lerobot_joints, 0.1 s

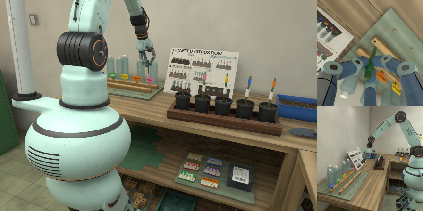R joints -5 23 107 -13 29 -87, 539 19 207, 29 -8 -95, -19 97 -14, 8, tips 0 -11 146, 10 6 147, -11 6 146. Torso joints 306. Base. Camera -594 -481 474, 86 33 -39, 36 -93 2
{"j1.pos": -4.7, "j2.pos": 22.8, "j3.pos": 106.8, "j4.pos": -12.9, "j5.pos": 28.9, "j6.pos": -87.1, "grip.pos": 5, "thumb_x.pos": 0.0, "thumb_y.pos": -11.1, "thumb_z.pos": 146.2, "index_x.pos": 10.5, "index_y.pos": 5.8, "index_z.pos": 146.5, "middle_x.pos": -10.6, "middle_y.pos": 6.3, "middle_z.pos": 146.4, "t1.pos": 305.8, "forward.pos": 0.0, "left.pos": 0.0, "turn_left.pos": 0.0}

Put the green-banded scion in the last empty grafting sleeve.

{"j1.pos": 0.3, "j2.pos": 18.2, "j3.pos": 110.1, "j4.pos": -10.1, "j5.pos": 30.4, "j6.pos": -92.5, "grip.pos": 0, "thumb_x.pos": 0.0, "thumb_y.pos": -2.8, "thumb_z.pos": 141.9, "index_x.pos": -0.4, "index_y.pos": 0.6, "index_z.pos": 140.5, "middle_x.pos": 0.3, "middle_y.pos": -0.1, "middle_z.pos": 140.0, "t1.pos": 305.8, "forward.pos": 0.0, "left.pos": -0.1, "turn_left.pos": 0.0}
